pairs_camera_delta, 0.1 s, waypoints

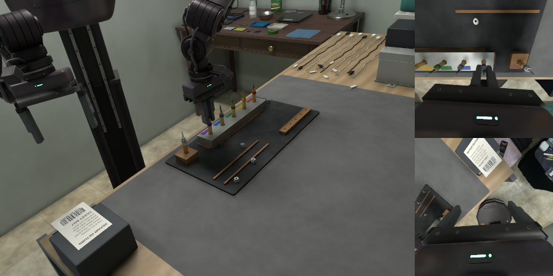R -303 -18 695, 24 88 42, -96 27 -1, 110. L 2 -57 927, 13 83 53, -72 45 -53, 12. Base. Camera 539, -13 -83 -54

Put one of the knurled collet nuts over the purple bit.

R: position x=+0 y=+0 z=+0 rotation rx=+0.4 ry=-0.6 rz=+0.4 | L: position x=+0 y=+1 z=+1 rotation rx=+2.8 ry=+17.4 rz=+11.4 grip=-11 | base forward=+0 left=+0 turn_left=+0.0
